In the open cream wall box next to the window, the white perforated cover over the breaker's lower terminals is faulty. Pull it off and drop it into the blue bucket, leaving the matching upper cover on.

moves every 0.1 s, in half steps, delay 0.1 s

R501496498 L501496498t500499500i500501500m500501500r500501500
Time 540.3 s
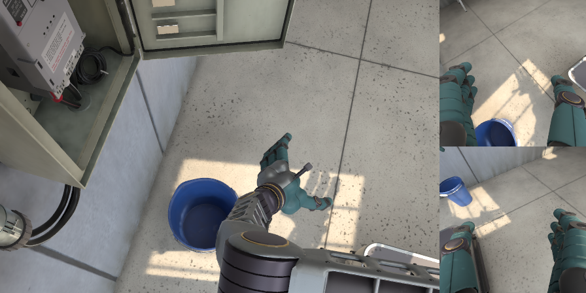C568 R736832367434558548566513574202t500381732i537616735m500616735r463616735e833702257 L569816356552568552562511423202t500620732i537383734m500383734r463383734e517657262

L494484498498496499500t500494500i500506500m500506500r500506500
L482464496494490500500t500488500i500512500m500512500r500512500
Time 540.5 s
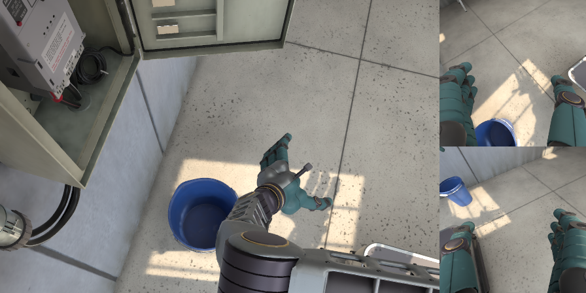C568 R736832367434558548566513574202t500381732i537616735m500616735r463616735e833701257 L569816356552568552563511423202t500619732i537384735m500384735r463384735e517657262

L464438495489484501500t500489500i500512500m500512500r500512500
L450416492485476501500t500491500i500511500m500511500r500511500
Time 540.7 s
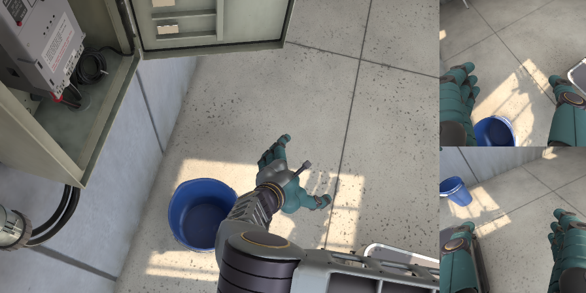C568 R736832367434558548566513574202t500381732i537616735m500616735r463616735e833701257 L565810356548570552568508427185t500609732i537395735m500395735r463395735e516649260

L442402492483474501500t500493500i500511500m500511500r500511500
L442398492482472498500t500494500i500511500m500511500r500511500
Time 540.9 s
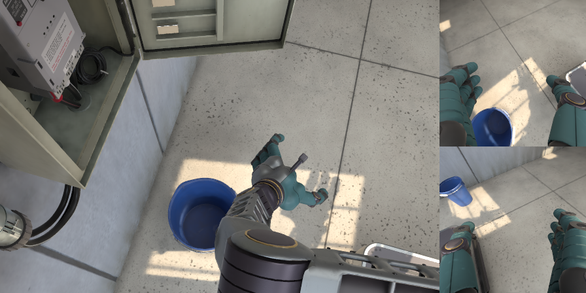C568 R736832367434558548566513574202t500381732i537616735m500616735r463616735e833701257 L559801355542574552575504434174t500605732i537402735m500402735r463402735e517636259

L441400494482472498500t500494500i500511500m500511500r500511500
L441400494482472498500t500493500i500511500m500511500r500511500
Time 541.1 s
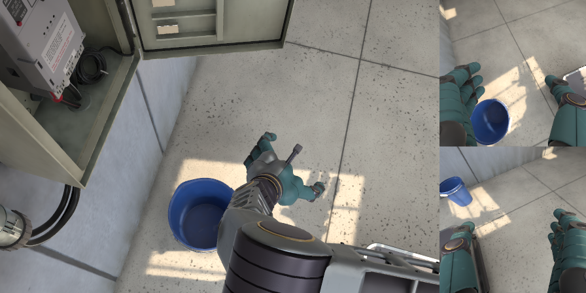C568 R736832367434558548566513574202t500381732i537616735m500616735r463616735e833701257 L554794354538576552580501440166t500602733i537407735m500407735r463407735e519630260

L441398494484472499500t500492500i500511500m500511500r500511500
L444396492485472501500t500491499i500510500m500510500r500510500
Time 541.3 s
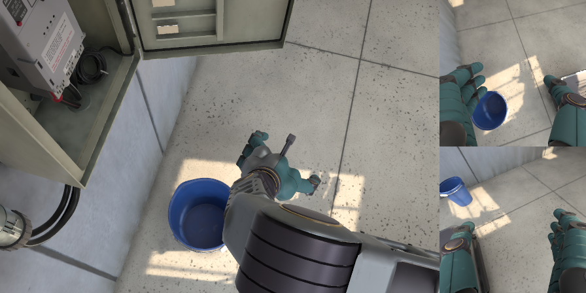C568 R736832367434558548566513574202t500381732i537616735m500616735r463616735e833701257 L548784353533580550586497449155t500598733i537414735m500414735r463414735e523616261

L446396491485470501500t500490499i500504500m500504500r500504500
L447396489486468504500t500490499i500503500m500503500r500503500
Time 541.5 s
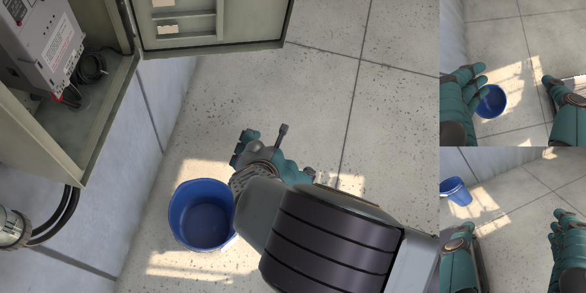C568 R736832367434558548566513574202t500381732i537616735m500616735r463616735e833701257 L540771352525584549592495462142t500591732i537421735m500420735r463420735e531597264

L446396491488468505500t500490500
L447398489489466507500t500498501i500503500m500503500r500503500
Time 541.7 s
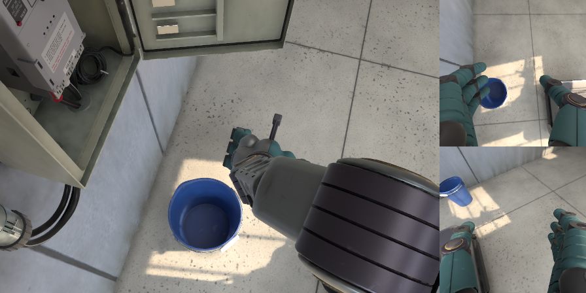C568 R736832367434558548566513574202t500381732i537616735m500616735r463616735e833701257 L536764351519586548596495471137t500586732i537421735m500421735r463421735e535591265

L447400489491466508500t500488501i500509500m500509500r500509500
L449402488493464510500t500497500i500501500m500501500r500501500
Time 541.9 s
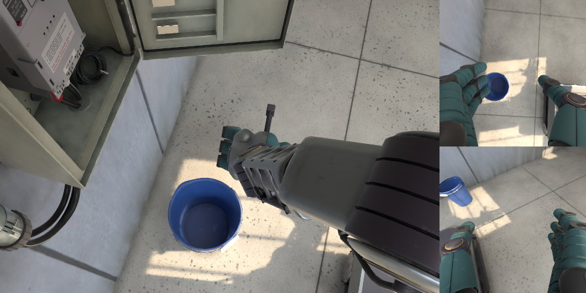C568 R736832367434558548566513574202t500381732i537616735m500616735r463616735e833701257 L529752350509588546599497487130t500583733i537424735m500424735r463424735e548575266

L451402488496464511500t500491500i500503500m500503500r500503500
L452404487498466514500t500502499i500496500m500496500r500496500
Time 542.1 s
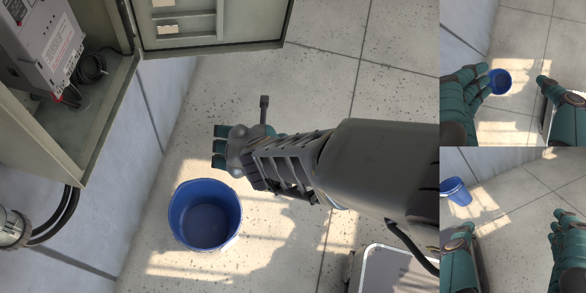C568 R736832367434558548566513574202t500381732i537616735m500616735r463616735e833701257 L525744349502589545600500497125t500579733i537426735m500426735r463426735e552570266

L450406486500466515500
L450408486500466515500
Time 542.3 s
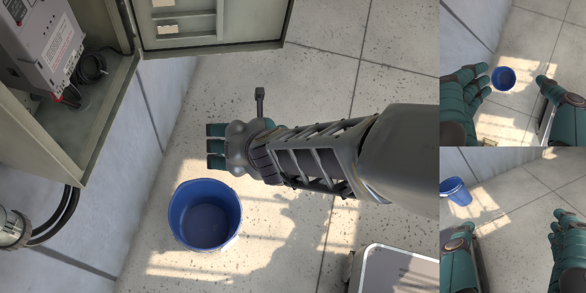C568 R736832367434558548566513574202t500381732i537616735m500616735r463616735e833701257 L519735347492589544599505509125t500578732i537425735m500425735r463425735e560562265

L452408485502464513500
L452408485503464516500
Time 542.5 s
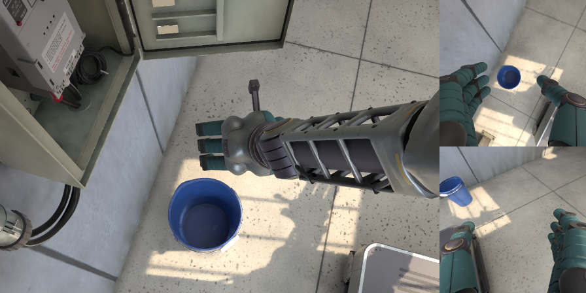C568 R736832367434558548566513574202t500381732i537616735m500616735r463616735e833701257 L514726346482589542597509522129t500580732i537423735m500423735r463423735e568556264

L452410480503464516500
L453410483505466516500
